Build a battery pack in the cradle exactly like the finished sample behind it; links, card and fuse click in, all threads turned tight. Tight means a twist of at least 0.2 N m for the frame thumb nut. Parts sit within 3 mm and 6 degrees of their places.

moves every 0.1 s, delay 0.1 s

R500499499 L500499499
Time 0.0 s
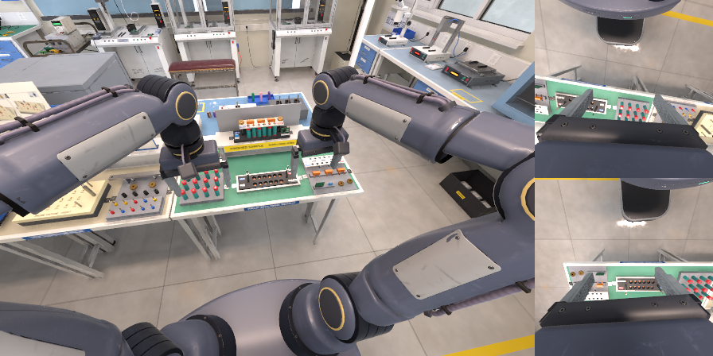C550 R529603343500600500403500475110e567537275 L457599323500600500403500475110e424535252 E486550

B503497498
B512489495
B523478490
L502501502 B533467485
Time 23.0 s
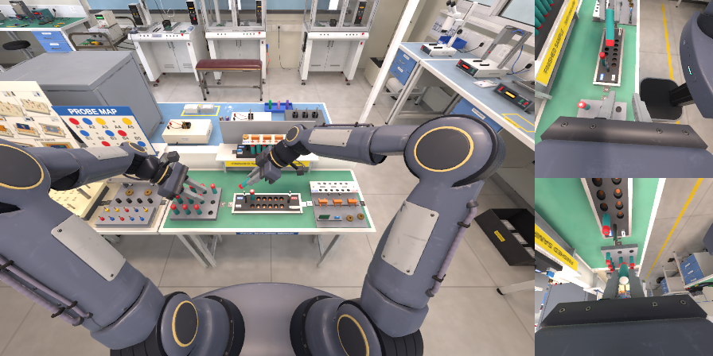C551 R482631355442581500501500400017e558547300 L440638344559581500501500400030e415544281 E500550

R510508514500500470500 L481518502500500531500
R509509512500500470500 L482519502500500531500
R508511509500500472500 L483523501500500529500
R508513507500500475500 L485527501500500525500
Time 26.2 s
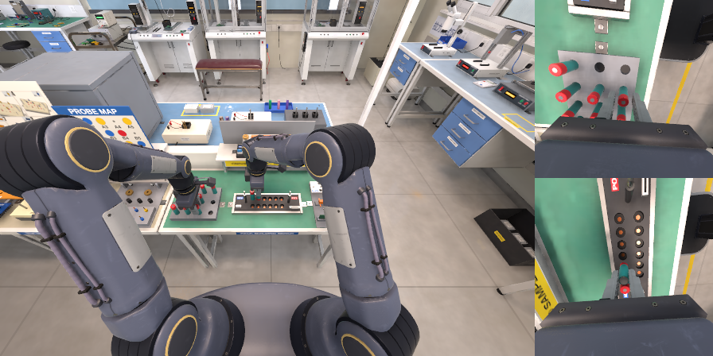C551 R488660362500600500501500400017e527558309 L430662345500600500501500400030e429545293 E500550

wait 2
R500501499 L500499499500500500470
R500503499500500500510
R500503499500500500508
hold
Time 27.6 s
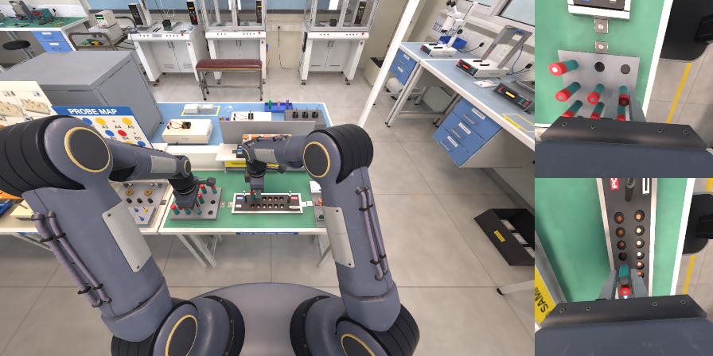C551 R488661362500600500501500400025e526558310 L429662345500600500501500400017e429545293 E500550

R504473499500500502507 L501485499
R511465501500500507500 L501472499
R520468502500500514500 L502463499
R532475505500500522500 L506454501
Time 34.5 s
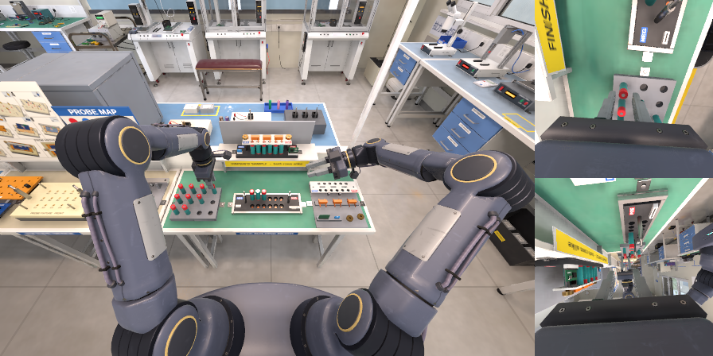C551 R533635370409542500500500400032e595569304 L439656370500600500501500400030e434552306 E500550

hold
hold
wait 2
L500499500
L501499500
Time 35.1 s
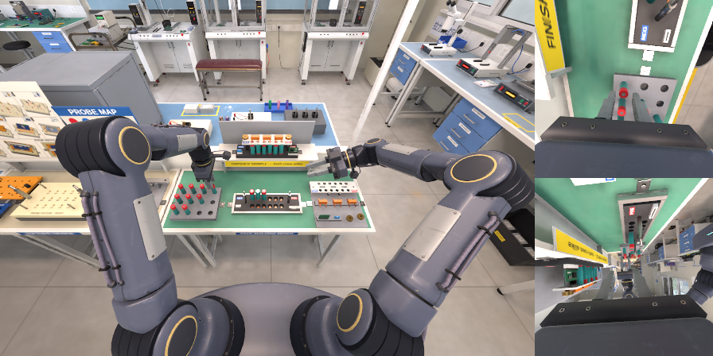C551 R533635370409542500500500400032e595569304 L439656370500600500501500400030e434552306 E500550

hold
hold
hold
L500506499
L500512499
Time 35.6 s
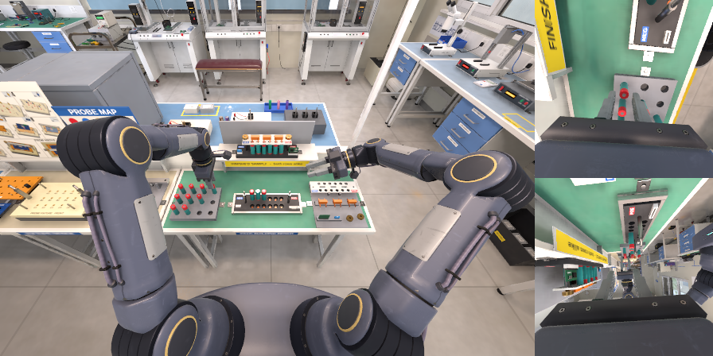C551 R533635370409542500500500400032e595569304 L440656370500600500501500400030e434552306 E500550

L500516498
L500514498
L500509499
hold
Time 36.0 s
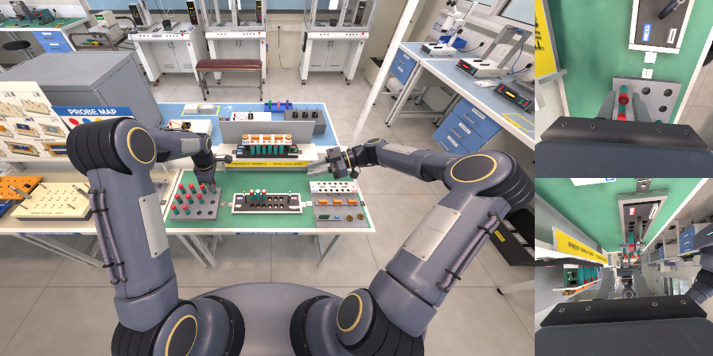C551 R533635370409542500500500400032e595569304 L440662370500600500501500400030e435555309 E500550

L500499499500501500500
L500499499500501500470
hold
hold
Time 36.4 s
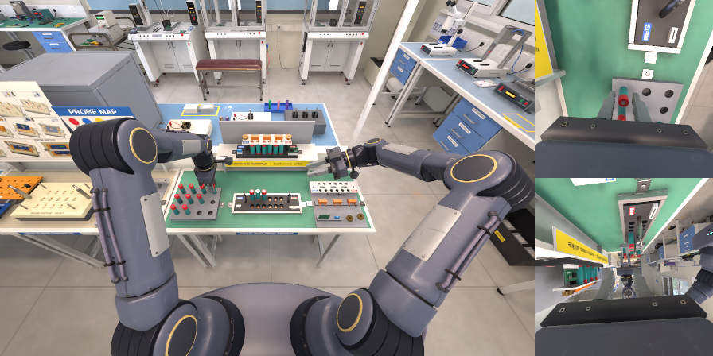C551 R533635370409542500500500400032e595569304 L440663370500600500500500400030e435555309 E500550

hold
hold
hold
hold
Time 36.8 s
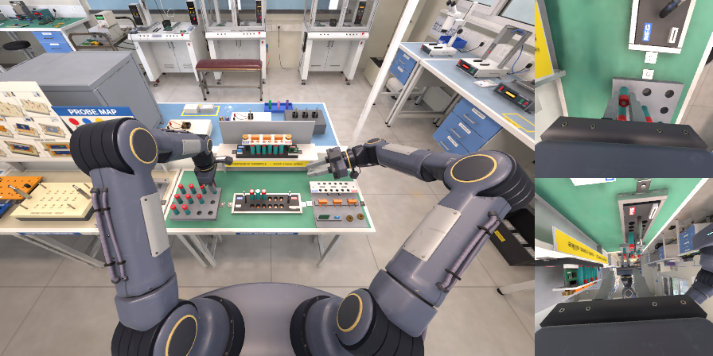C551 R533635370409542500500500400032e595569304 L440663370500600500500500400017e435555309 E500550

hold
L499492499
L500483499500500498500
L501471499500500494500
L503463497500500489500
L508459492500500482500
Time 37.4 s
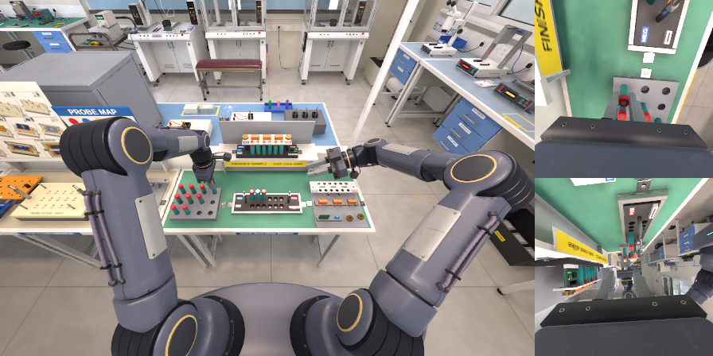C551 R533635370409542500500500400032e595569304 L440657370503600500500500400017e433553306 E500550

R498499498 L512462487499500476500
R487496493500500503500 L515471483499500472500
R474493486500499506500 L518477480500500468500
R461489478500500509500 L520481477500500467500
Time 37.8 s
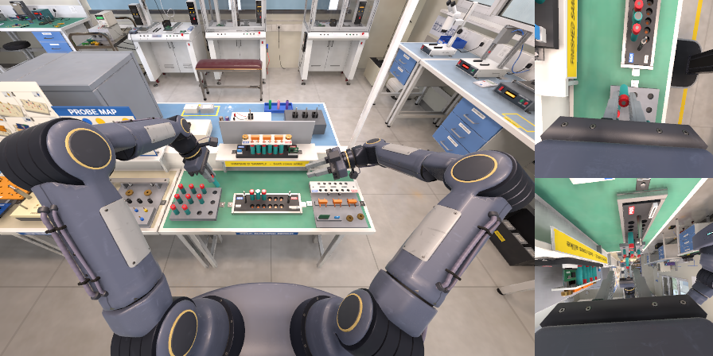C551 R530634369408540500500500400032e595569303 L446641365538593500500500400017e419549295 E500550

R454487473500500510500 L520482475500500467500
R449486471500500511500 L520482475500500466500
R448486471500500512500e498500501 L520481474499500466500
R449485471500500512500 L519480475499500467500
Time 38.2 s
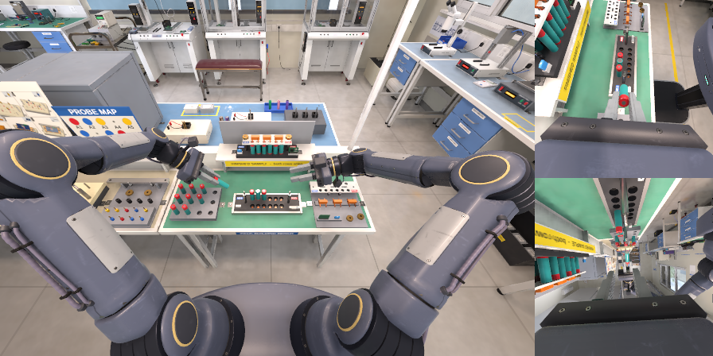C551 R514630360404528499501500400032e595568302 L453635357571570500500500400017e411550291 E500550

R449485470500500512500 L519480474500500467500
R449485471500500512500 L517479474500500466500e475517500
R452487472500500512500 L516480476500500468500
R459488476500500510500 L513483479500500473500
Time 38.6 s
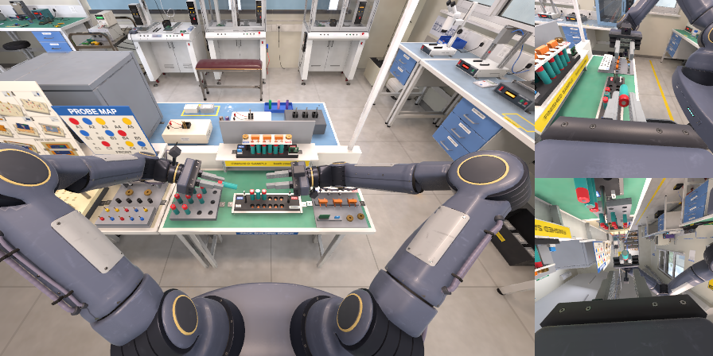C551 R491624347400510499501500400032e595572306 L461625346597526500500500400017e400556289 E500550

R467490480500500508500 L511486482500500478500
R482494489 L505491490500501487500
R494498495500500502500 L502496496
hold
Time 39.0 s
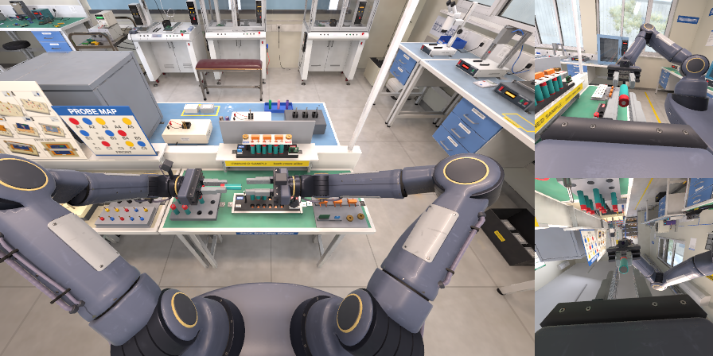C551 R479621341400501499501500400032e595576309 L465621341600500501501500400017e397560291 E500550

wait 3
R500499499
hold
R501499499
hold
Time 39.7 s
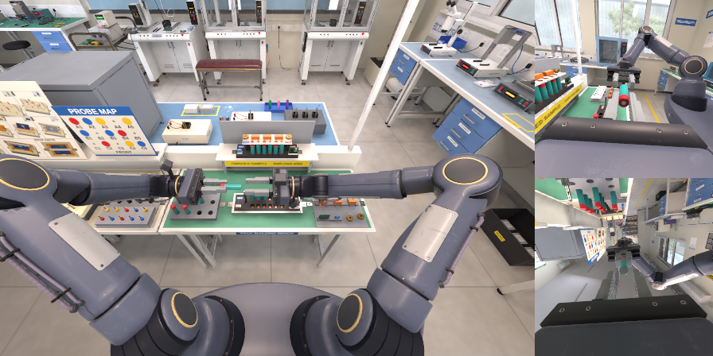C551 R479620340400500500500500400032e595577310 L465621341600500500500500400017e396560291 E500550

hold
hold
R496500499
R492500498
R487500498
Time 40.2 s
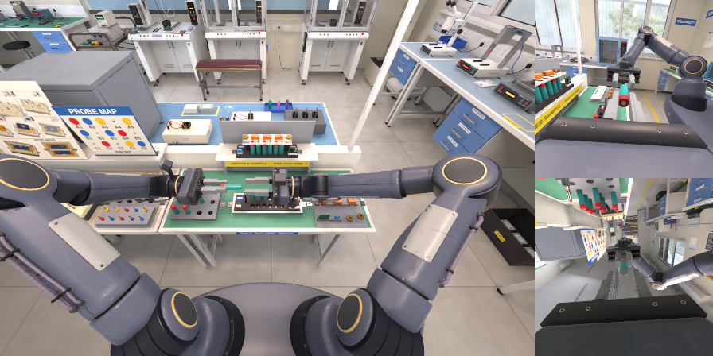C551 R478621341400500500500500400032e595577310 L465621341600500500500500400017e396560291 E500550

R484500499
R485500499
R489500498
hold
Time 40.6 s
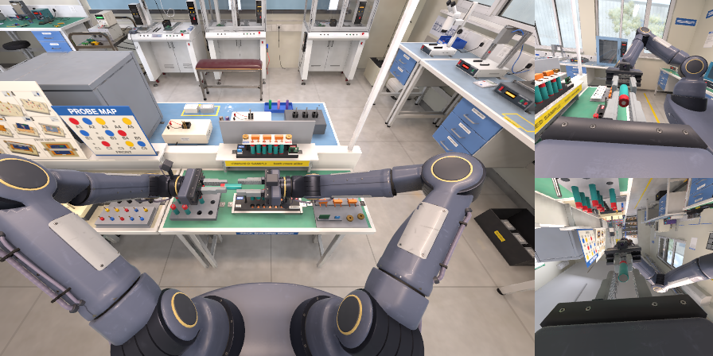C551 R472621340400500499501500400032e592580314 L465621341600500500500500400017e397560291 E500550

R499499499
hold
R500499499500500500468
hold
hold
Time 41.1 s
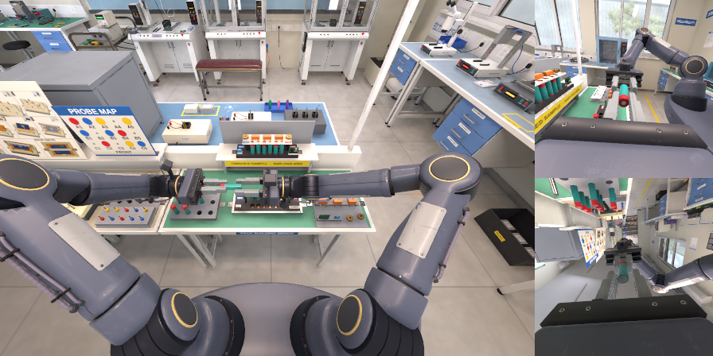C551 R472621340400500499501500400031e592580314 L465621341600500500500500400017e396560291 E500550

hold
hold
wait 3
L500500499500499500513
hold
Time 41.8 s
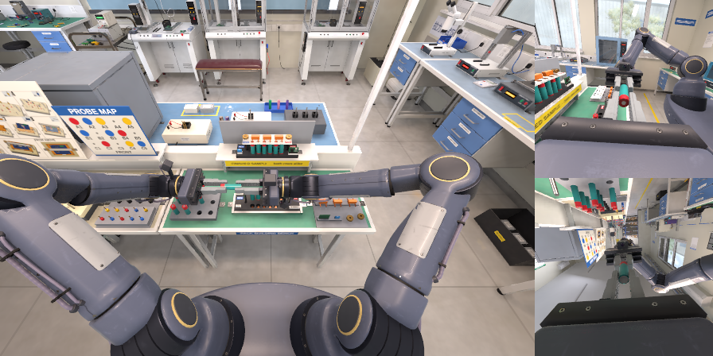C551 R472621340400500500500499400017e592580314 L465621340600500500500500400017e396560291 E500550

hold
R501499499
hold
hold
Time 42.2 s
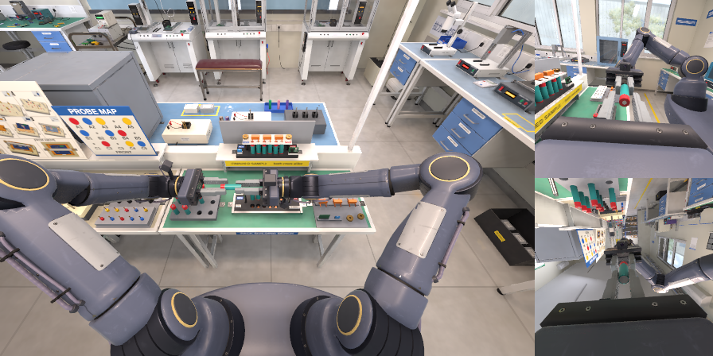C551 R472621340400500499501500400017e592580314 L465621340600500500500500400030e396560291 E500550

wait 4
L501499499
hold
hold
R508501501500500497500 L490500499500500501500
R515503504500500492500 L479503501500500504500
R517505508500499484500 L474509505500500513500
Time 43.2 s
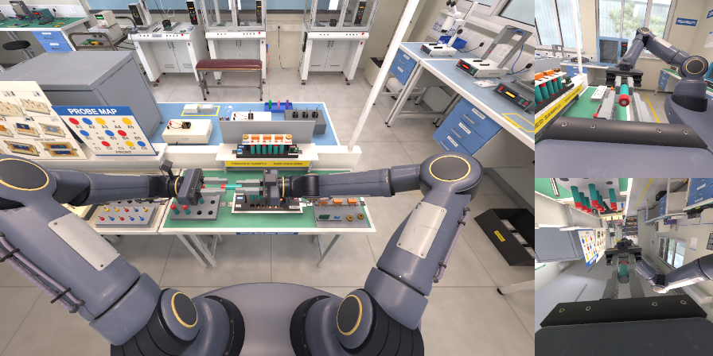C551 R473621340400501499501499400017e592579313 L464621340600500500500500400030e396560290 E500550

R515508511501499476500 L475514508500500522500
R515509514501500471500 L478517511500500529500
R515509515500500470500 L480519512500500531500
R516509516500500470500 L481519513500500531500
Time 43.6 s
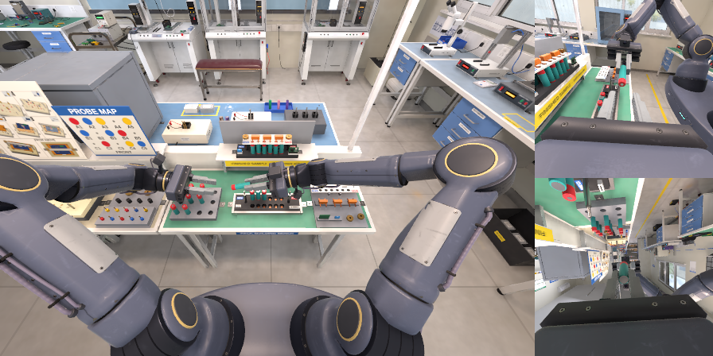C551 R480625346407536499501500400017e580557303 L453627344595532500500500400030e401554287 E500550

R516509516500500470500 L479519513500500532500
R517509516500501470500 L479519513501500532500
R517508515500501470500 L479518513501500531500
R518508515501500469500 L478518513500500531500
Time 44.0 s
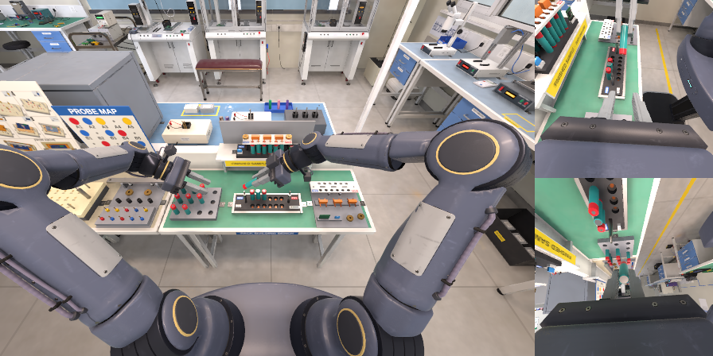C551 R486628352426567499501499400017e569548298 L445634349575566500500500400030e407550286 E500550

R519508515501500469500 L478518512500500532500
R518508514500500470500 L480518510500500532500
R518508513500500470500e457501507 L481519509501500531500
R515511510500500472500e458504508 L483523508501500528500
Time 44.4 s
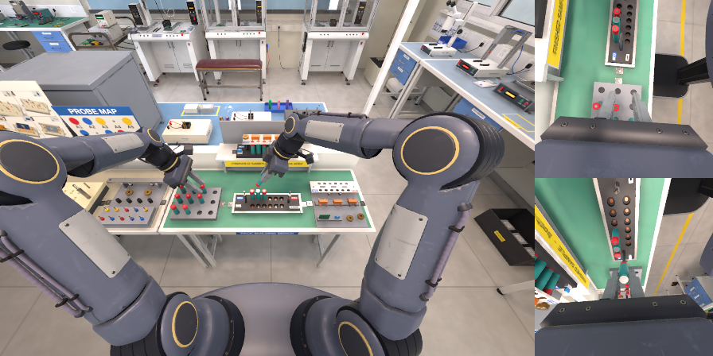C551 R494632360465594500501500400017e550545298 L435643355535594500500500400030e417546289 E500550

R512513507500500476500e462507508 L486527506500500524500
R508514503500500481500e470508508 L491527503500500520500
R505512500500500487500 L495523500500500514500
R503507498500500493500 L498513499500500508500
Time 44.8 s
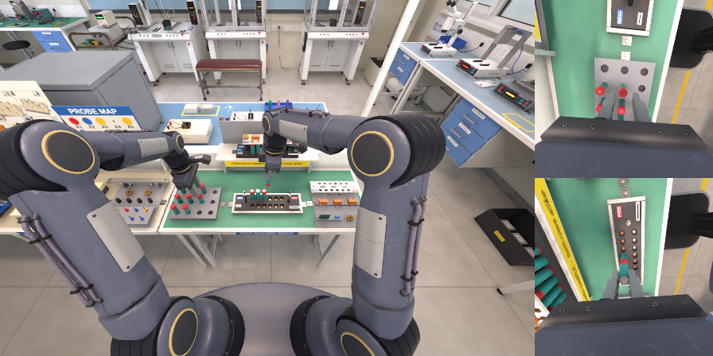C551 R499637363496600500501500400017e538547300 L430654358504600500500500400030e425547295 E500550

hold
R501500499
hold
hold
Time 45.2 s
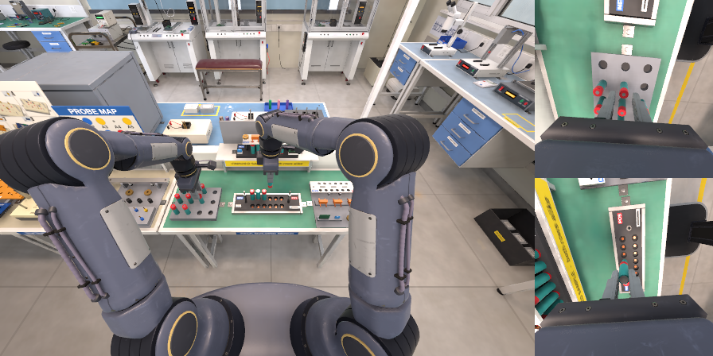C551 R499638363500600500500500400017e537548301 L429656358500600500500500400030e425548297 E500550

hold
R500510498 L501506498
R500522498 L501512498
R501533499499500500500 L500516499
R501536500 L500514500
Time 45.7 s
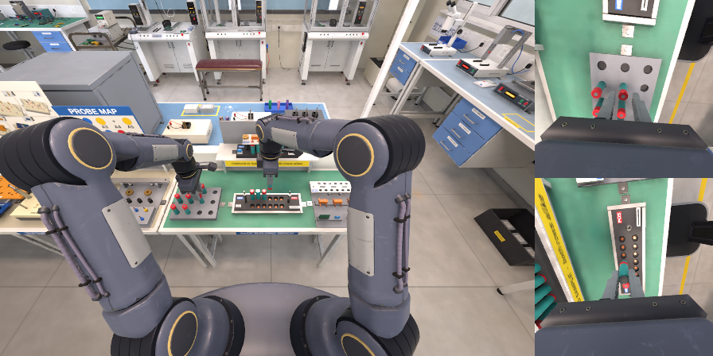C551 R499644362500600500501500400017e535550303 L429659358500600500500500400030e426549299 E500550

R501533499 L501509499
R500525498
R501517498
R501512499
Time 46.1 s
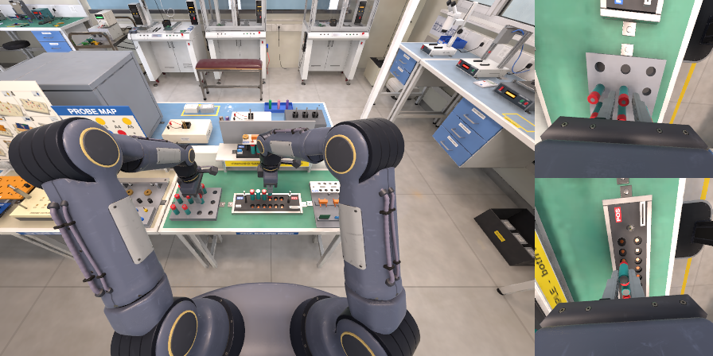C551 R499657362500600499501499400017e533554308 L429662357500600500500500400030e426550300 E500550

R501507499
R500506499
R500503499
hold
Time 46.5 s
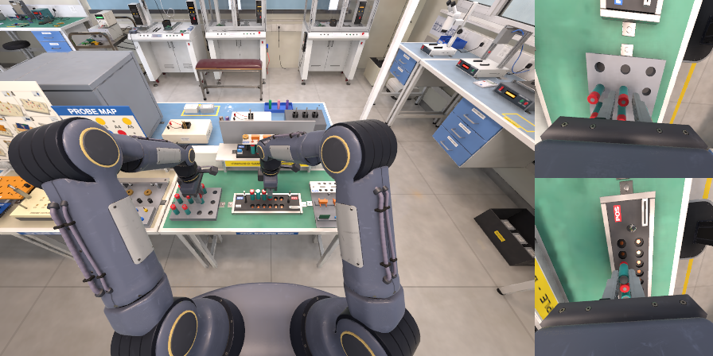C551 R499660362500600499501499400017e533555309 L429662358500600500500500400030e426550300 E500550

R500499499500500500500
hold
L500499499500500500470
R501501499
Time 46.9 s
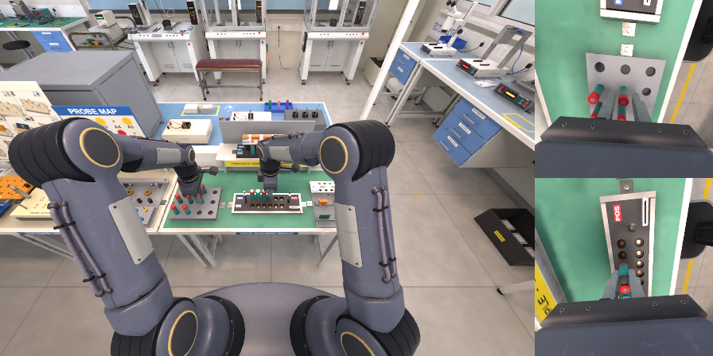C551 R499660362500600499501499400017e532555309 L429662358500600500500500400030e426550300 E500550

R501503499500500500510
R500503499500500500508
hold
hold
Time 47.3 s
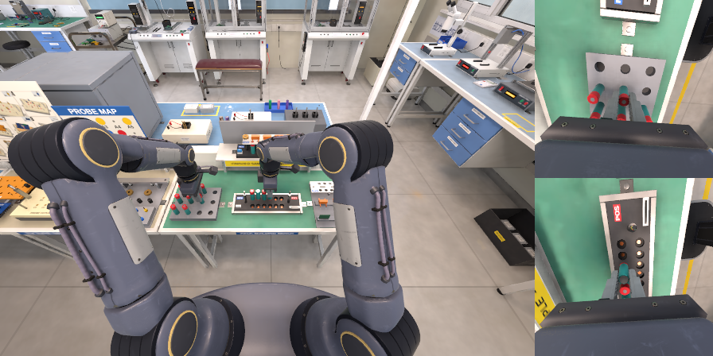C551 R499661363501600499501499400025e532556309 L429662357500600500500500400017e426550300 E500550

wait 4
R502499499
hold
hold
R501500499
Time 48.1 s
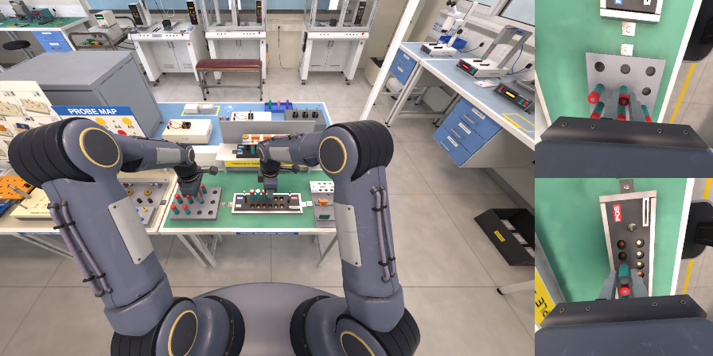C551 R499661362500600499501499400025e532556309 L429662358500600500500500400017e426550300 E500550

hold
R501498498 L501498499
R501486499 L501493499
R503474499500500502507 L501485499
R510466501501500507500 L500473499
R521467502500500514500 L501464499
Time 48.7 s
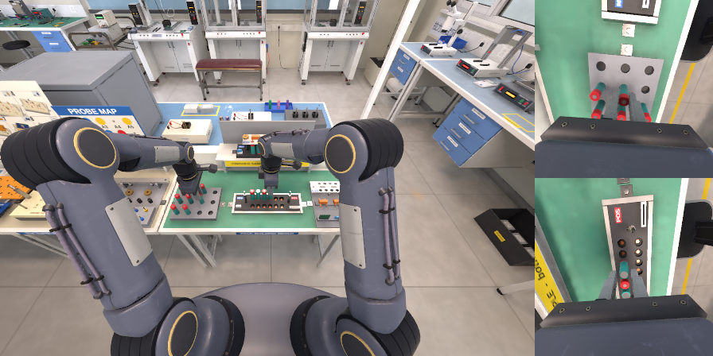C551 R501653362497600500501500400029e538552306 L429657357500600500500500400017e426548297 E500550

R532475505500500522500 L505456499
R540483506500500528500 L512453500
R543488506500500531500e567506495 L527464501
R545487507500500532500 L542478502
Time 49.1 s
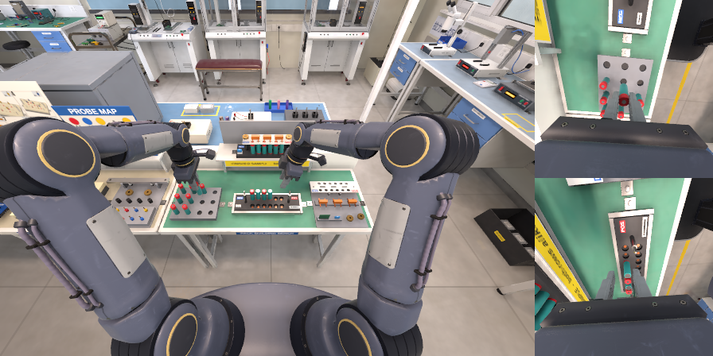C551 R515645365462593499501500400032e563550303 L434640358500600500500500400017e427543290 E500550

R545487507500500532500 L552491502
R545486507500500531500 L555497502
R546486507500500532500 L556500502e520504513
R545486506500500531500 L556500502e521505514
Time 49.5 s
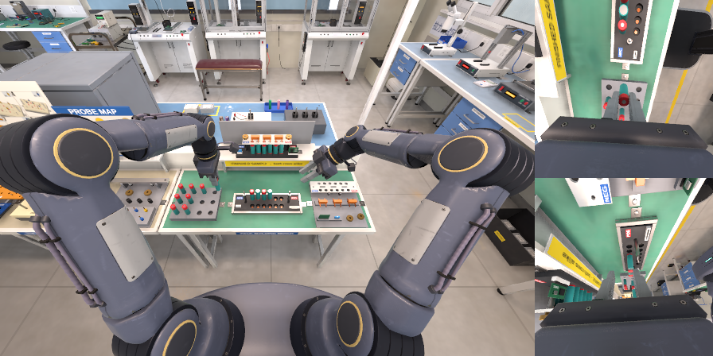C551 R531640368430571499501500400032e580556302 L453638359500600500500500400017e433543291 E500550

R538488505500500527500 L555500502
R529489503500500521500 L556499502
R515494501500500512500 L555500502
L554500502
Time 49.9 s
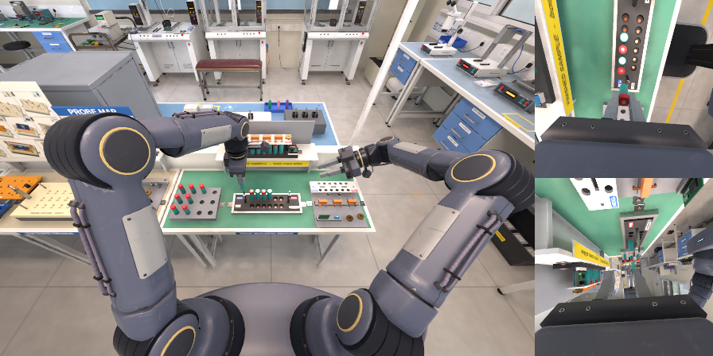C551 R546635370410543500500500400032e596570303 L478638361500600500501500400017e445545298 E500550

R498499499 L555500502
L553499503
L546499502
L535500501
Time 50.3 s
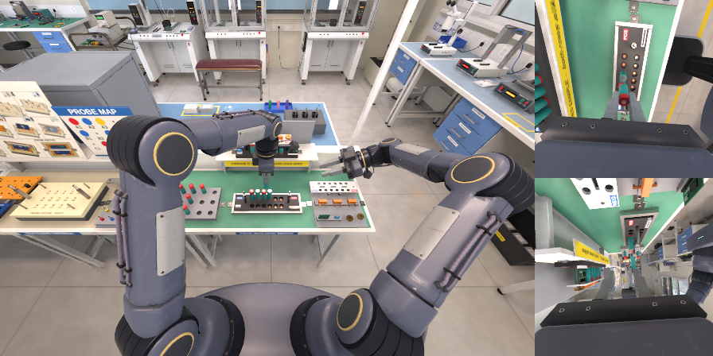C551 R546635370409542500500500400032e596570303 L498638362500600500500500400017e455549302 E500550

L519500500
L506499499
hold
L499499499
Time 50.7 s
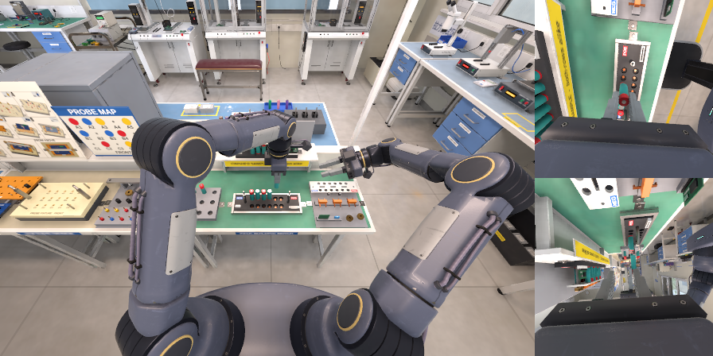C551 R546635370409542500500500400032e596570303 L505638362500600500500500400017e461551303 E500550

hold
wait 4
R498499499 L497499499
R497499499
hold
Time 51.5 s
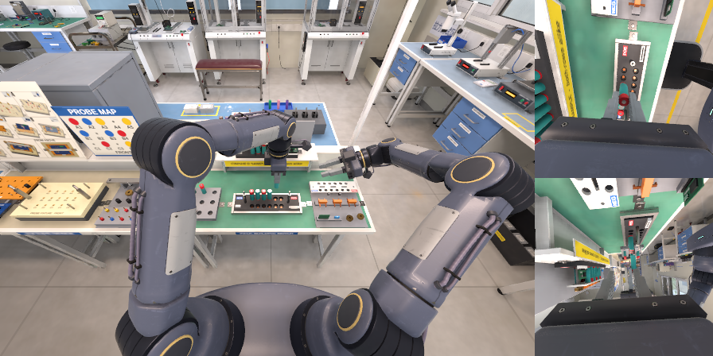C551 R545635370409542500500500400032e596570303 L504638362500600500500500400017e461551303 E500550

hold
hold
L499509499
L499521499
L498532499
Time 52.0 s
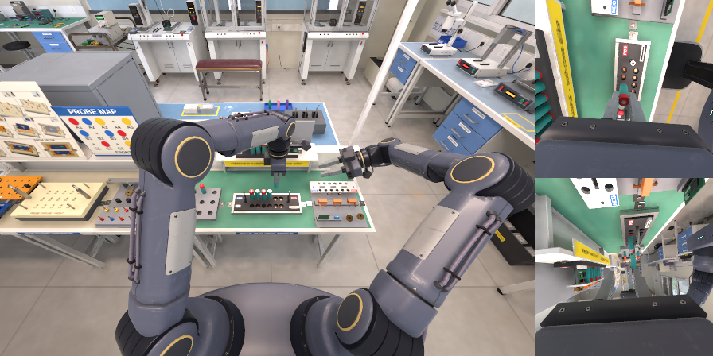C551 R545635370409542500500500400032e596570303 L505639362500600500500500400017e461551304 E500550

L498536499
L499532499e503512513
L499526499
L499517499
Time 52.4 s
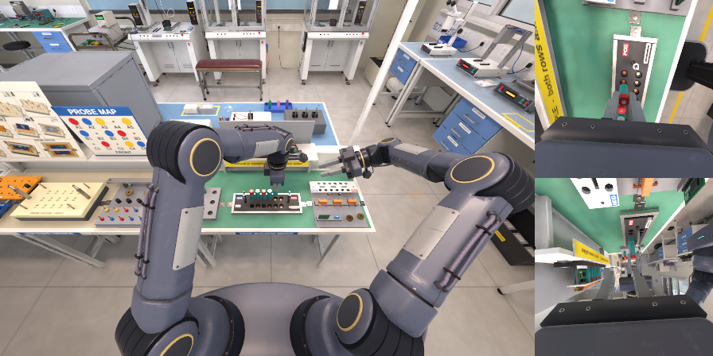C551 R545635370409542500500500400032e596570303 L504653362500600500500500400017e463555308 E500550

L498512499
L499508499
L499506499
hold
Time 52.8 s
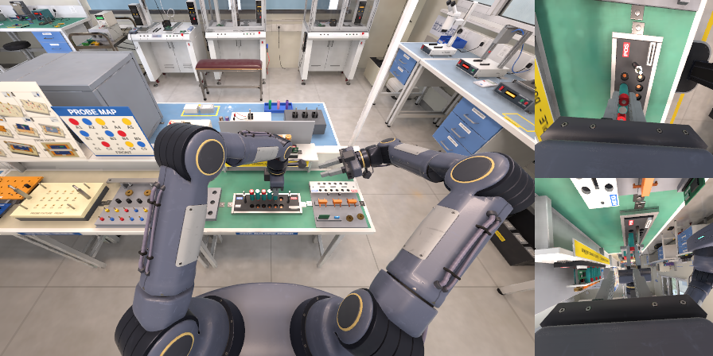C551 R545635370409542500500500400032e596570303 L504659362500600500500500400017e464558310 E500550

hold
hold
L499501499
L499503499500500500510
L499503499500500500508
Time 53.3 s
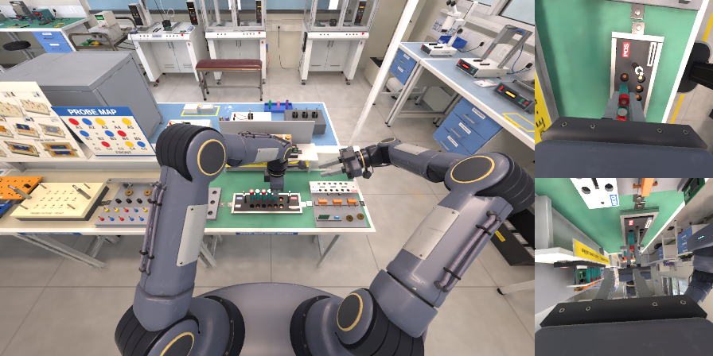C551 R545635370409542500500500400032e596570303 L504660362500600500500500400017e464558310 E500550

hold
hold
hold
hold
L499488499
